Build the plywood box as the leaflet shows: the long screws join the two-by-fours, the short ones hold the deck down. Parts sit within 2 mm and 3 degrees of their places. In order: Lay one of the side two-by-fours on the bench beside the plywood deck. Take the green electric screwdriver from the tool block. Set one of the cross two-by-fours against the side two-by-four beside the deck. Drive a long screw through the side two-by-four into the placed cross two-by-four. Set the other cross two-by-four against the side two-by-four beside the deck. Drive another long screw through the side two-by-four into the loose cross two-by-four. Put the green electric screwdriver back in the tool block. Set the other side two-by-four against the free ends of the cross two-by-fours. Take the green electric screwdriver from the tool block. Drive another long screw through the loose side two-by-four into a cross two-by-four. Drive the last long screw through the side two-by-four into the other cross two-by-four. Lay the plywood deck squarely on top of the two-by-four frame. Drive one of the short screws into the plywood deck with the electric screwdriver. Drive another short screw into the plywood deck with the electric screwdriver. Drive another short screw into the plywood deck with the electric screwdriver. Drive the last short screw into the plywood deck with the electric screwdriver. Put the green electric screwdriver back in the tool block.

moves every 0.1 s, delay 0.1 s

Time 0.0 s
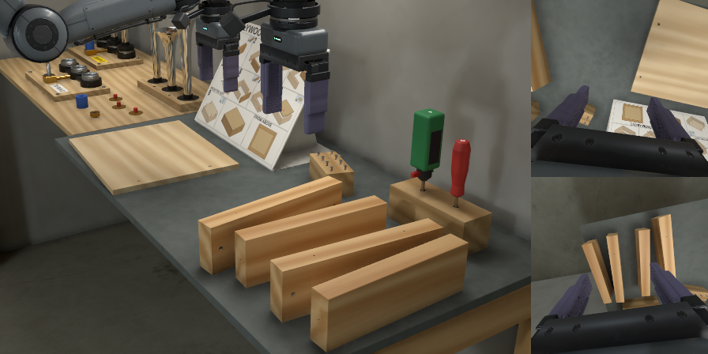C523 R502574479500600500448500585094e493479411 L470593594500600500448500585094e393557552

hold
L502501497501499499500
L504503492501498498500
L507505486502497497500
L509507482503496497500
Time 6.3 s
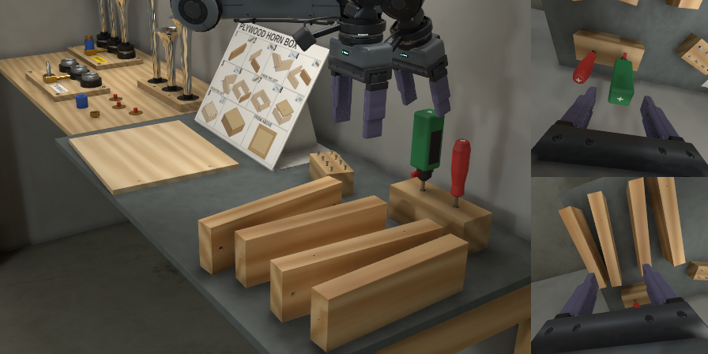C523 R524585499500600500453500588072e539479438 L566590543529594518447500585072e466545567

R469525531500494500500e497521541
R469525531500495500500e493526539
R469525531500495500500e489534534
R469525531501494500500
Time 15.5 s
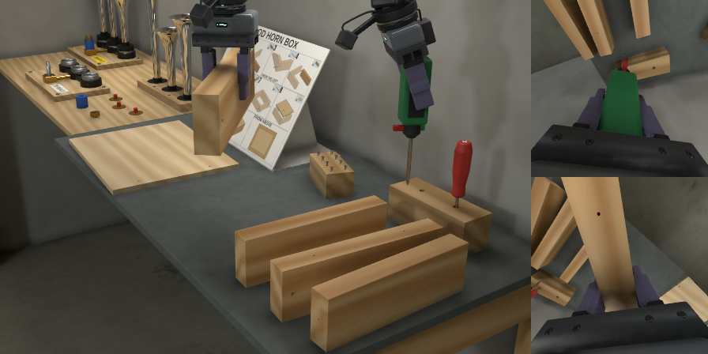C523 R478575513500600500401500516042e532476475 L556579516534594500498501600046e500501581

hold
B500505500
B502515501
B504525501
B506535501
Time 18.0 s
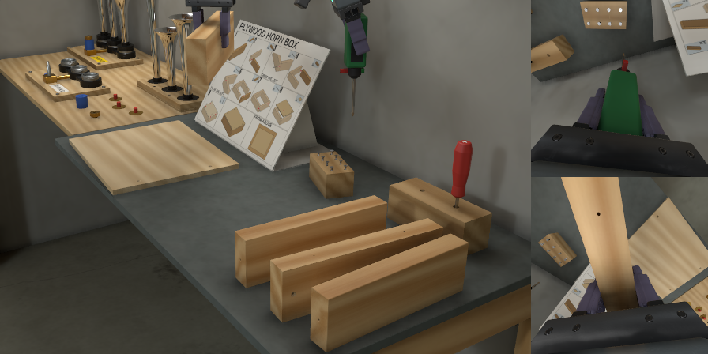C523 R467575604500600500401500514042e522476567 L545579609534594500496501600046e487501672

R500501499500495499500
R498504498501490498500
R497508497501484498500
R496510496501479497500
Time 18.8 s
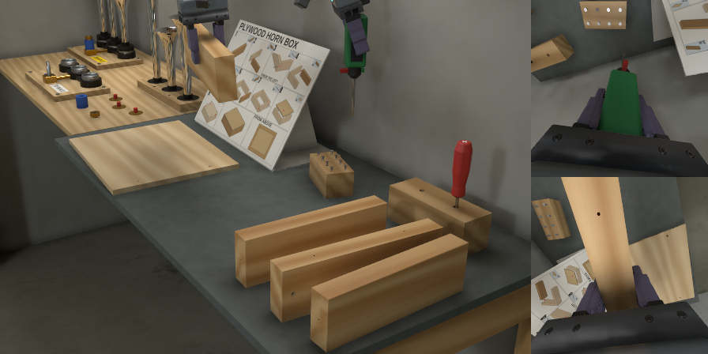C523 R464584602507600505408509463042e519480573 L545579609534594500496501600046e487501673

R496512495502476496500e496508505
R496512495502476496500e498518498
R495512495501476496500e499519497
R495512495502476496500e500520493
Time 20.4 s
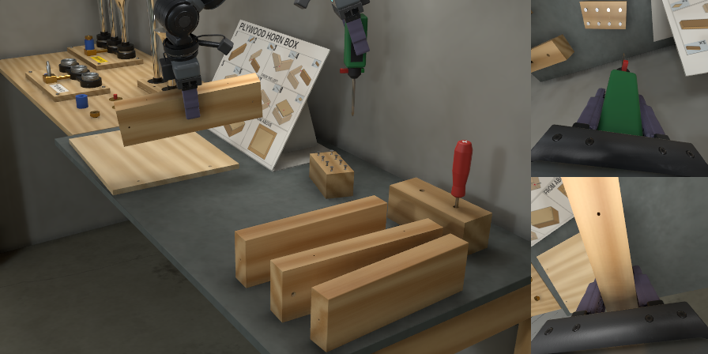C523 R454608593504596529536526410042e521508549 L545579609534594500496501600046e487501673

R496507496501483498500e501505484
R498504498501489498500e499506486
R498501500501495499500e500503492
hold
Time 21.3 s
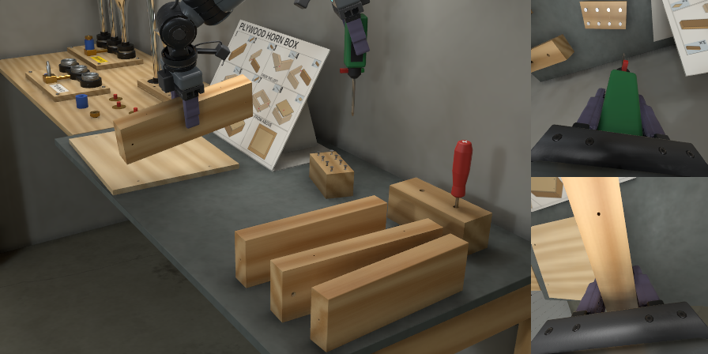C523 R453611592502595531552526418042e521508548 L545579609534594500496501600046e487501673

R501499499500499500500
R500499499
hold
hold
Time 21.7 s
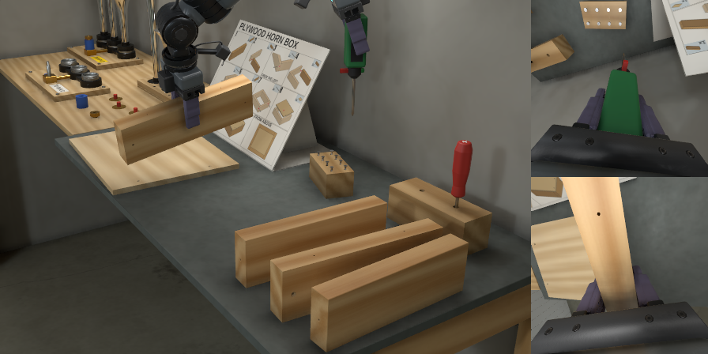C523 R453611592501595531553526419042e521506551 L545579609534594500496501600046e487501673

hold
hold
R500506499496500500500e496509497 L496501491500504500500
R500515498491500501500e491521493 L492502480500509500500
R500524497486500501500e483533494 L487505468500514500500
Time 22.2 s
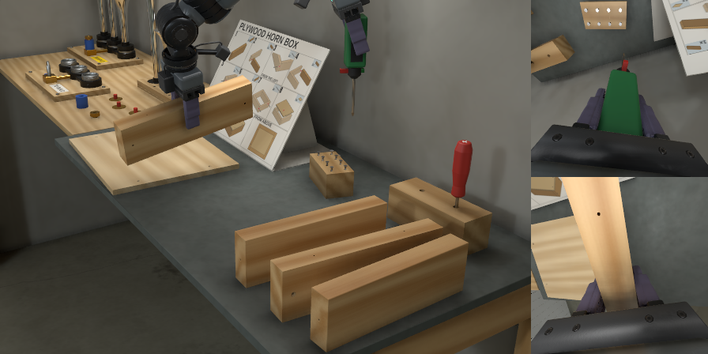C523 R453613592501596527553522418042e519511549 L544579606534594499500501600046e487501671

R501531495482500500500e477540498 L484506459501518500500
R500532496484501500500e474539497 L480507454501520500500
R499530496489501500500e477532494 L480508454500520500500
R500527497495500500500e483521495 L483510460500518500500
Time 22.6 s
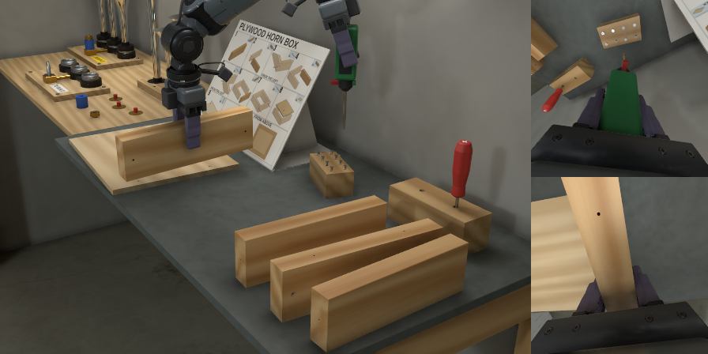C523 R453627590500600503552503415042e509527548 L536582589533594491527500596046e488503662

R501524499 L488513469500514500500
R501517501 L493515482500508500500
R501510501500500500500e494508496 L497515493
R500505500e494508492 L499509499500501500500
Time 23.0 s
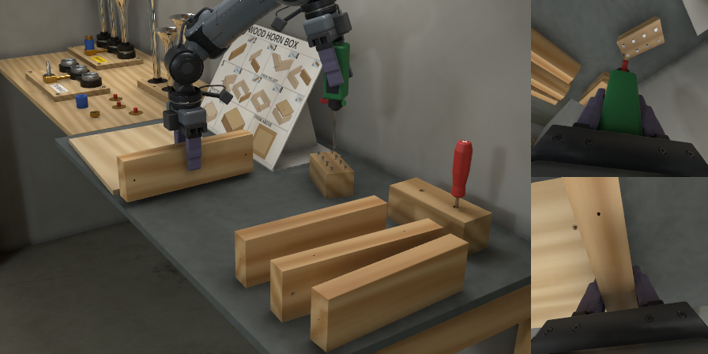C523 R453637590500600501552501415042e505531546 L531589577530594486544500590046e488506656

R500504499e495507493
Re497503497
L501499501
hold
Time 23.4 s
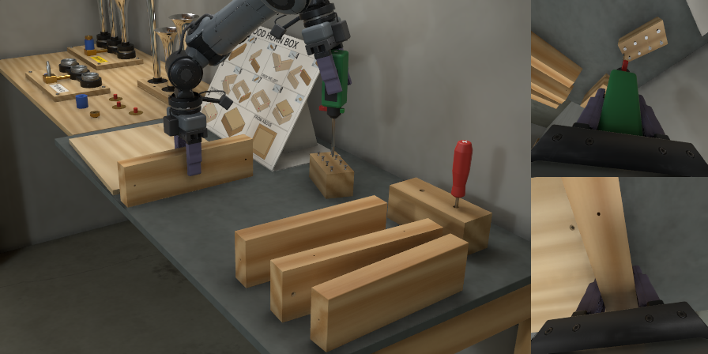C523 R453639590500600500552500415042e504533544 L531591577530594485544500590046e488507656

hold
R501500500500500500516
hold
hold
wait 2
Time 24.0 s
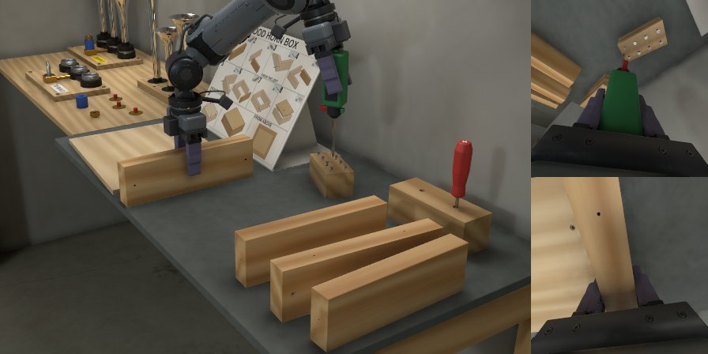C523 R453639590500600500552500415045e504533544 L531591577530594485544500590046e488507656

hold
R499499499 L500500500
R500490499 L499505501
R500478500 L499510501
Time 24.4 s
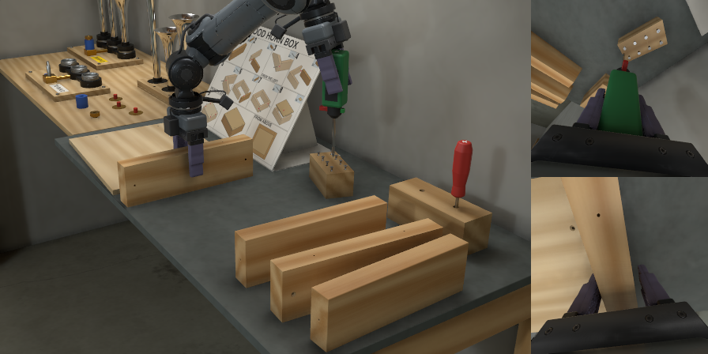C523 R453638590500600500552500415058e505533544 L531591577530594485544500590046e488507656

R500465501 L500511501
R500456498 L500509501
R502461484 L500506500
R503472468 L500504500
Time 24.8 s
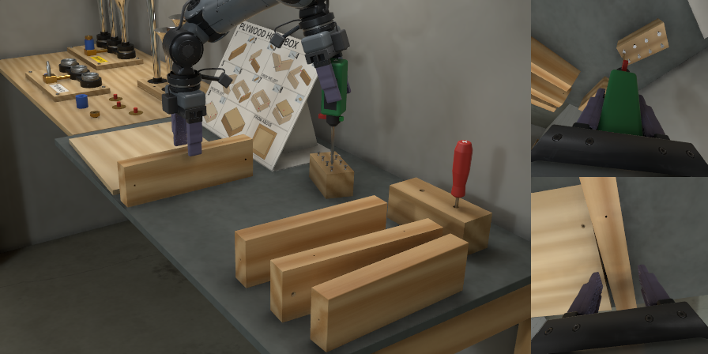C523 R453622589500600501552501415058e509528541 L531596578530594485544500590046e487509656

R505485455499501500500 L500504499
R508495449 L500504500
R517499450e512478446 L500504500
R527499456500501500500e507474437
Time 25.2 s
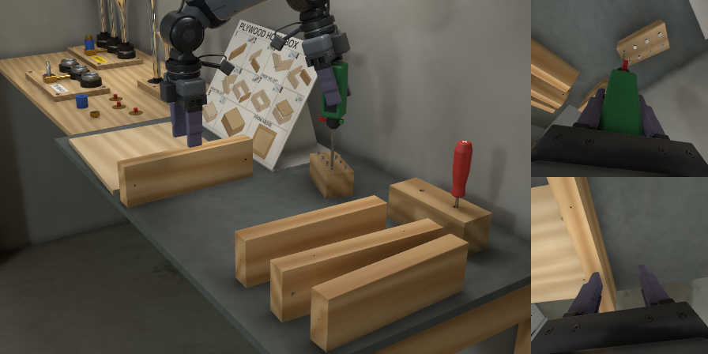C523 R456616569499600500551500414058e514521521 L531597577530594485544500590046e486510655

R539498467e500473435 L500501501
R546499474500501500500 L499499501
R550499480 L499497501
R551499482500501500500 L500494500
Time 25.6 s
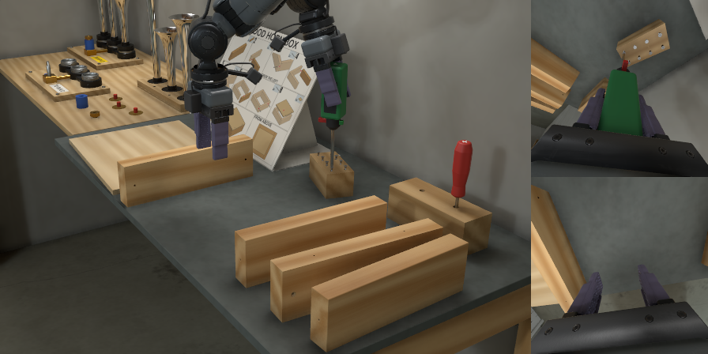C523 R474616555500600500550500413058e514508498 L530597578530594485544500590046e486510656

R551499482 L501490499
R551499482 L501489500
R551498483500501500500 L500487500
R550499482e499481488 L500484500e504490502
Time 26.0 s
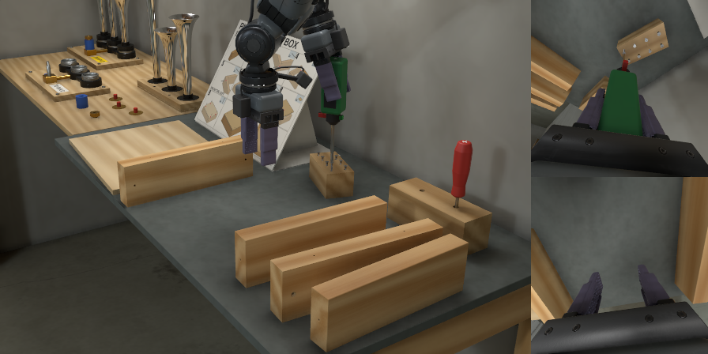C523 R496615546500600500549500413058e513498487 L531593578530594485544500590046e487508656

R550499480 L501481500
R549499478500501499500 L500479500
R547499474 L500478500
R545499471500501500500 L500479500
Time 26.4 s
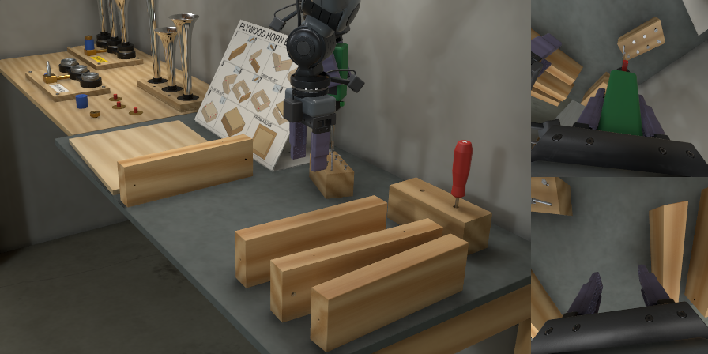C523 R518615537500600500548500412058e511492483 L531585578531594485544500590046e489504657

R542499470 L500482500
R537500471 L500485500
R526506480 L500492500
R513511490e499509502
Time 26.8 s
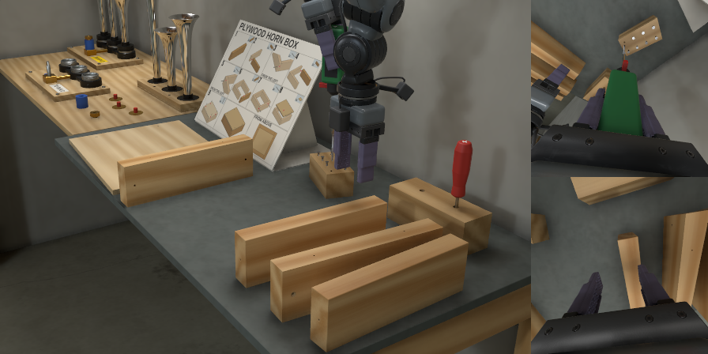C523 R535615524500600500547500412058e510490480 L531578578531594485544500590046e490501658

R503509497e498510501
Re499504500 L500499499
R501500500
hold
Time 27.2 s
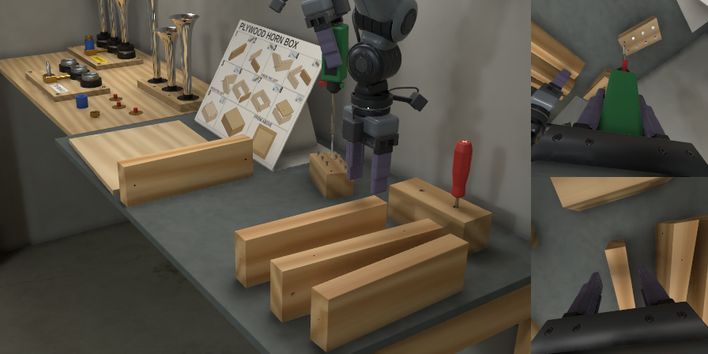C523 R537618522500600500548500412058e510493481 L531578577530594485544500590046e490501658

R500502500500501500504
R499510501
R498520502500500500500
R498530502
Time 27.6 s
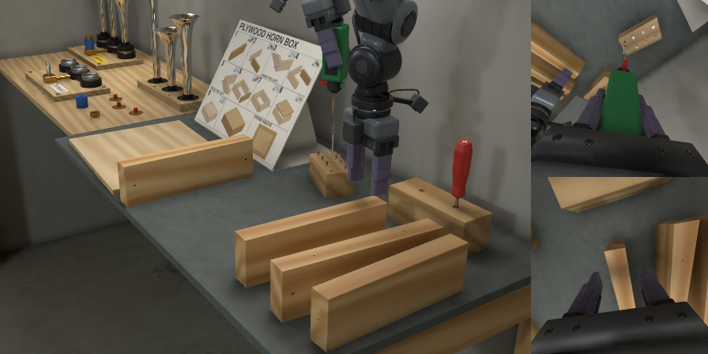C523 R537621523500600500547500412062e510495483 L531578577530594485544500590046e490501658

R499535500
R500535500
R501532500
R500525500
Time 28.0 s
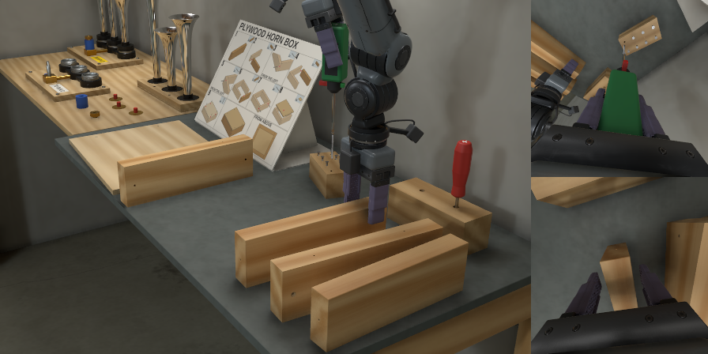C523 R537636523500600500547500412062e511505490 L531578577530594485544500590046e490501658

R500517500
R500508499
R501502500
hold
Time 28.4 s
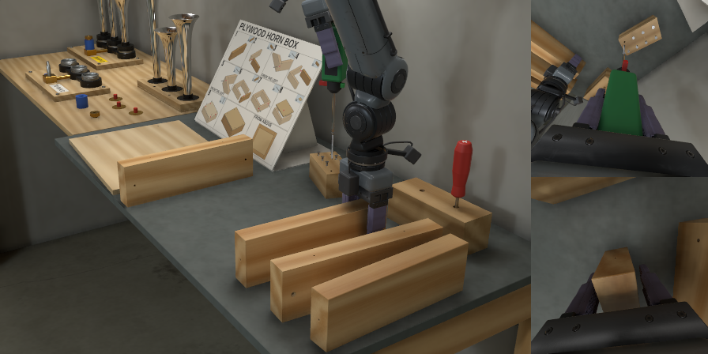C523 R537642523500600500547500412062e511509492 L531578577530594485544500590046e490501658

hold
R500500500500500500460
R500500500500500500460
R500500500500500500460
hold
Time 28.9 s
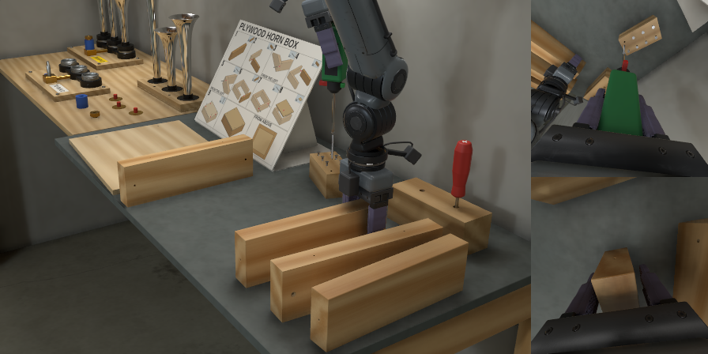C523 R537642523500600500547500412048e511509493 L531578577530594485544500590046e490501658

R500500500500500500460
R500500500500500500490
R500498500500500500490 L499500501499499501500
R500491500500500500490 L491502506497496503500
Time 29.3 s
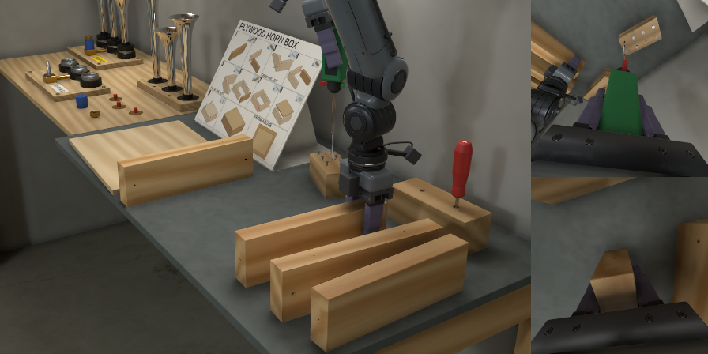C523 R537642523500600500547500412042e511509492 L530578578530594485544501590046e490501658

R500480500 L482504511494493505500
R500467499 L472507518491489508500e488514533
R501454500 L464509523489485510500e482518542
R501448500e499467481 L459509526487483511500e474523548
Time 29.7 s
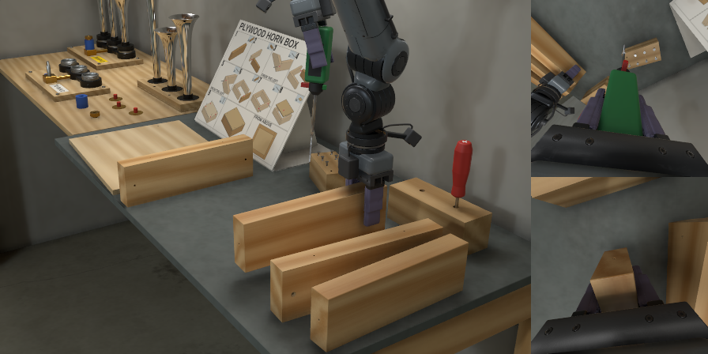C523 R537629523501600501547500412042e510500485 L519581585522595477527516595046e484508672

R498450503499498501500 L457508526486483513500e468523549
R490464515499489501500 L457506527486483513500e463520549
R481482527499480502500 L457504527486482513500e457517549
R475498535499476502500 L456502528486482513500e451514548
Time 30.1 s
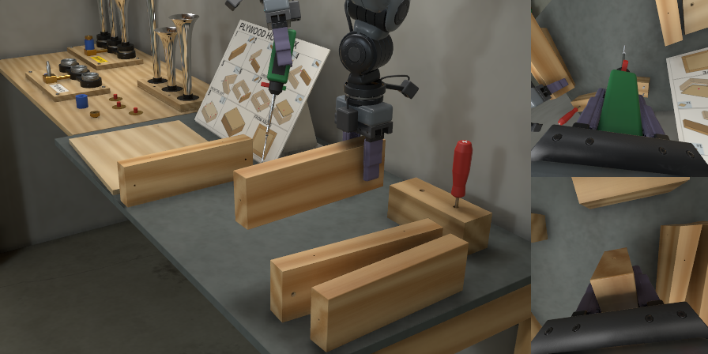C523 R533613529501600500561500421042e510491481 L500584597513592462496539592046e468517694

R474507538499475501500 L457500528486482512500e446509546
R473510538499475501500 L458498527486483512500e442503544
R473511538499474502500 L457497527486483513500e438497541
R474511538499475502500 L458496527486483512500e435490538
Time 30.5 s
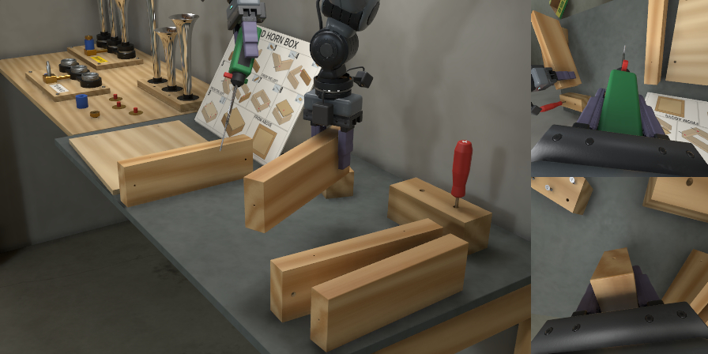C523 R521617546501600501587500451042e517495492 L481583610508584446463553577046e443519714

R474510537498475502500 L459496527486482512500e434483534
R473510537498474502500 L462499527486482513500
R474510537498474501500e506519537 L465503527486483512500
R474510537498475500500e501523535 L469508527486483512500
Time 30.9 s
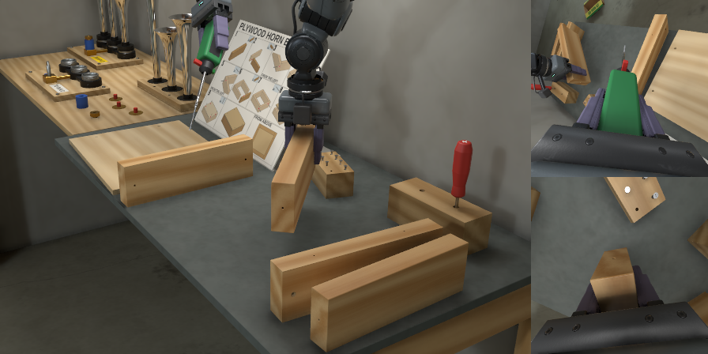C523 R510623563499600500599501490042e521502508 L464583622510572432435557551046e415510727

R474510538499475500500e501519540 L472512527486482512500
R475510538499475500500e502514545 L476516527486482512500
R475511537498475500500e500513548 L479521527486482512500
R475512534498476500500e496513547 L483526526486483512500
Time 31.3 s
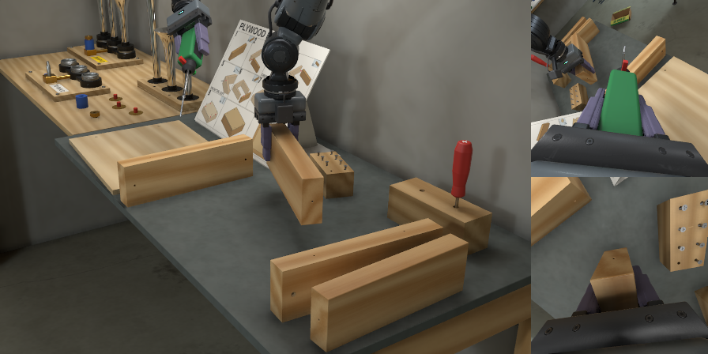C523 R498628581499600500596501529042e521510527 L453591634518559421415549518046e399501730

R478513530498479500500e493512542 L487529525486483512500
R486513521499487500500e493511531 L491529522488485511500
R492513513499494500500e492511518 L494528519490487509500
R496512507498497499500e491513510 L497527515491488508500e491519490
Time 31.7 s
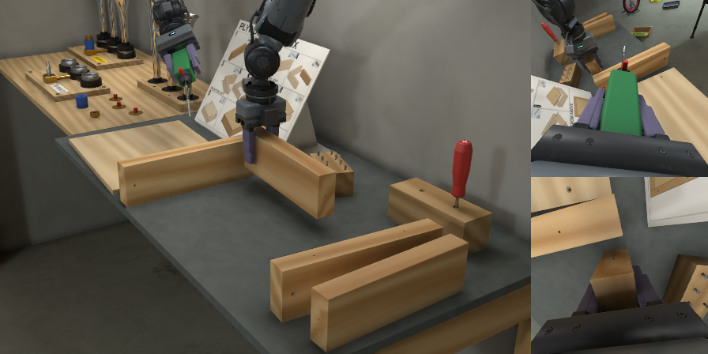C523 R491634591498600500587501550042e518516540 L448603644528548417407535489046e396504728

R496510505498498499500e491513505 L498524513492490507500e481524485
R498509503 L497522513493491507500e478524483
R500508502 L499520513493491506500e480523482
R500507502499500498500 L499522514493490506500e484524481
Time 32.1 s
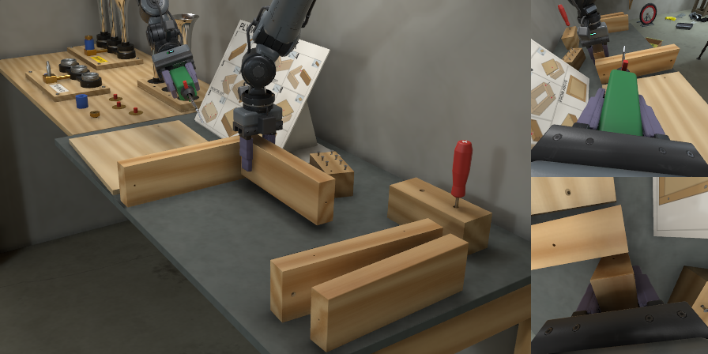C523 R490639593498600500586502552042e515520541 L447614650536541416407523471046e387515721

L498530519491488509500e486531474
R500500499 L498538522489485511500e492538468
R502499499498500498500 L500538515490487509500e502537469
L502533506494492505500e511533473
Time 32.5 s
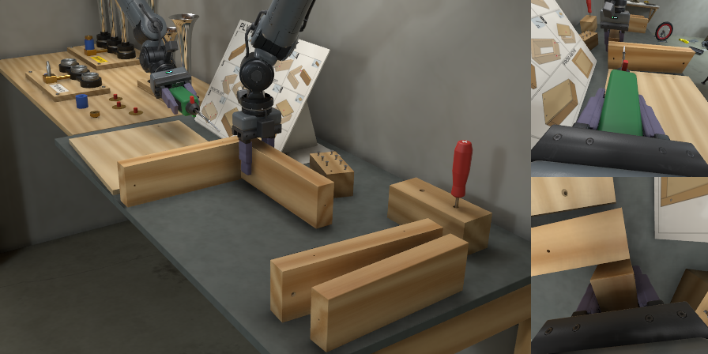C523 R489641593500600500585500552042e514521542 L446629658547535419413504451046e384530708

L505526499497496502500e514526479
L506519496499498501500e514519485
L503510496e508510492
L501502499
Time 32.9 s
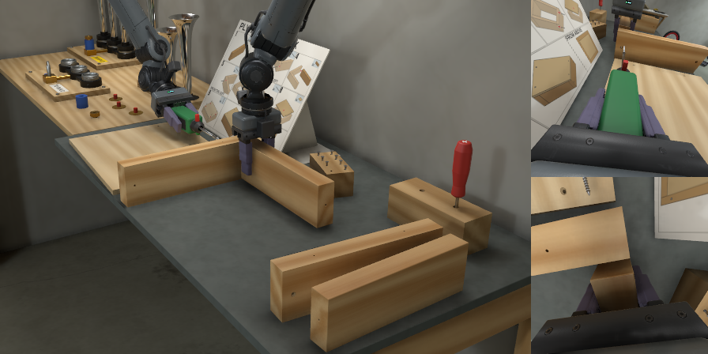C523 R490640593500600500585500552042e514521542 L448638657549533420415500448046e389538701

hold
hold
hold
hold
hold
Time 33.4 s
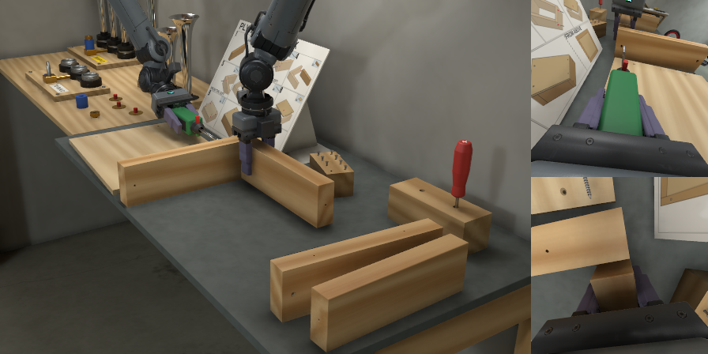C523 R490641593500600500585500552042e514521542 L448638657549534420415501448046e389538701

R501499499
hold
hold
hold
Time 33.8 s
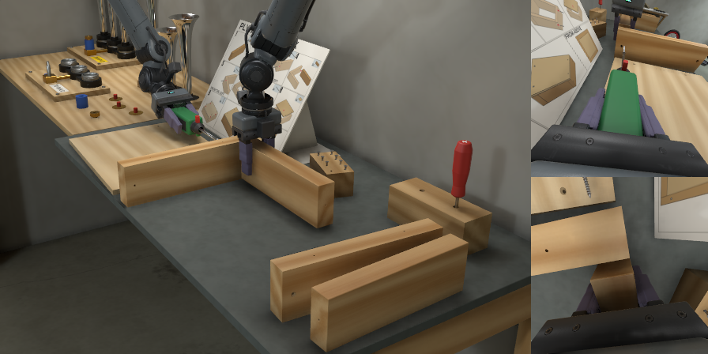C523 R490641593500600500585500552042e514521542 L448638657549534420415501448046e389538701

R499500501
R497501503
R497502505
R498502504
R498501503
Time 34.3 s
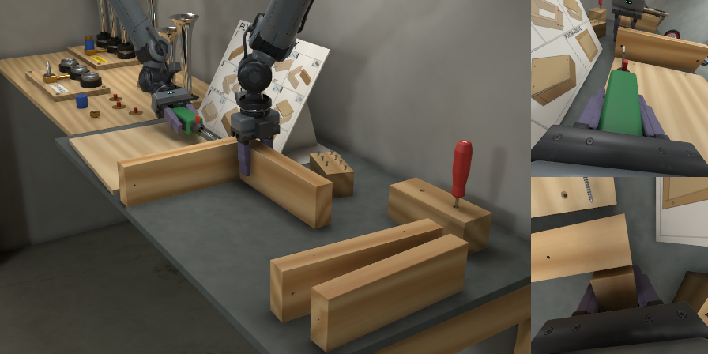C523 R489642595500600500585500552042e513522544 L448638657549534420415501448046e389538701

R499500501
R500500501
hold
R500499500
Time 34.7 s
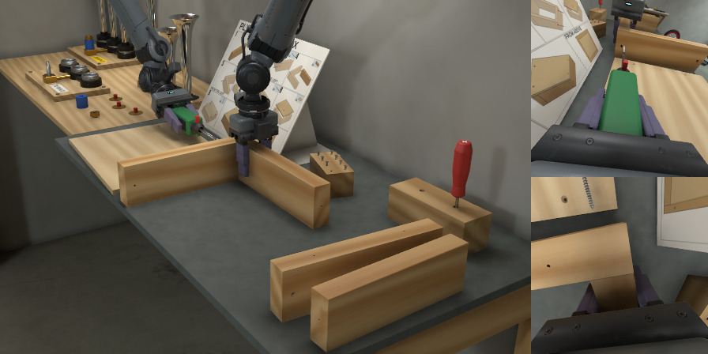C523 R488642595500600500585500552042e513523545 L448638657549534420415501448046e389538701

hold
L501500500
L504503500
L508505499
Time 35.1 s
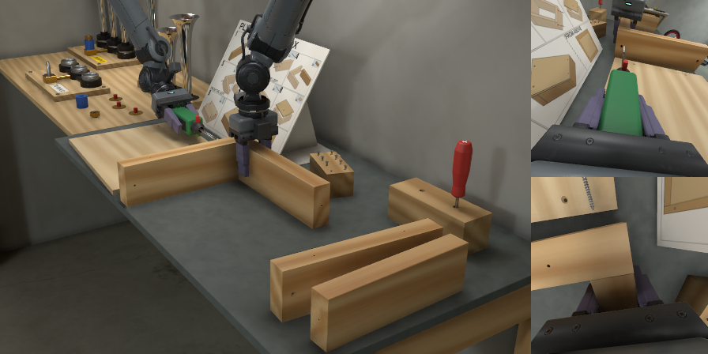C523 R488642595500600500585500552042e513523545 L448638657549534420415501448046e390538701

L508504497
L505501495e502506493
L503500495e499506493
L503500494e499504495
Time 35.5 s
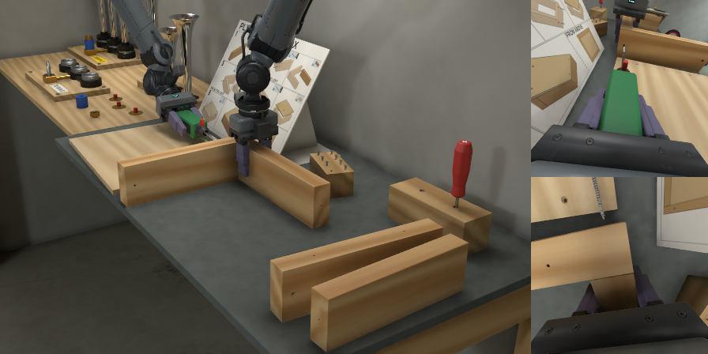C523 R488642595500600500585500552042e513523545 L451640655549534420415501448046e392541698

L504499495e500503496
L504499495e500503495
L505500493
L505501491
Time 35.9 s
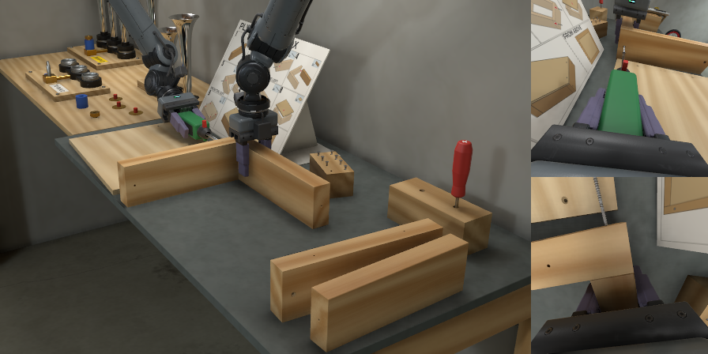C523 R488642595500600500585500552042e513523545 L452640653549534420415501448046e392542696

L506501491
L506501492e502506492
L505501492
L504500492
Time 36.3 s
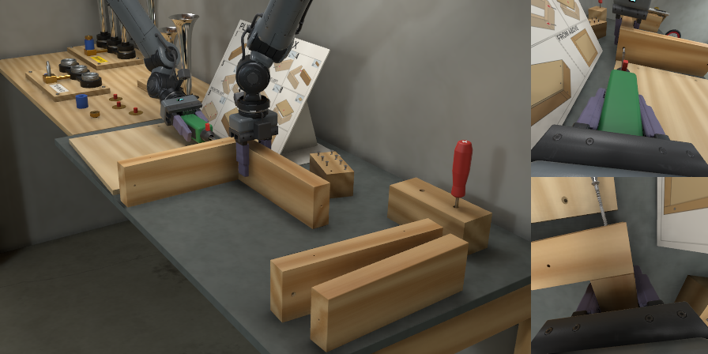C523 R488642595500600500585500552042e513523545 L455640649549534420415501448046e392545693

L504499493
L504499494
R500499501 L504500495
R500499501 L503500496
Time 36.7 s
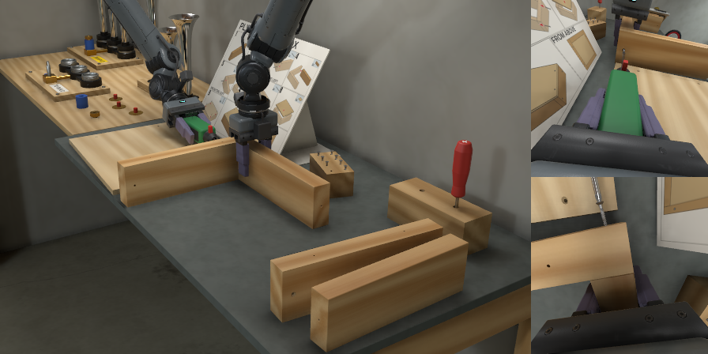C523 R488642595500600499585500552042e513523545 L457641646549534420415501448046e392545692

R499499502 L503499496
R498499503 L503499496
R498499504 L504499495
L504499494
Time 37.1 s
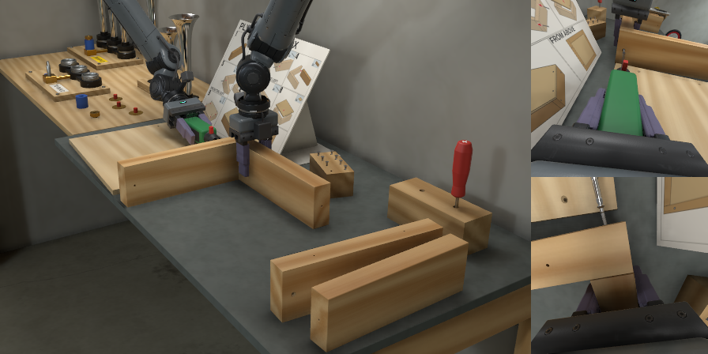C523 R488642595500600499585500552042e513523545 L457641646549534420415500448046e392545692

R497499505 L505498493
L505498492
R496499506 L506499491499500499500
R496499507 L506499490
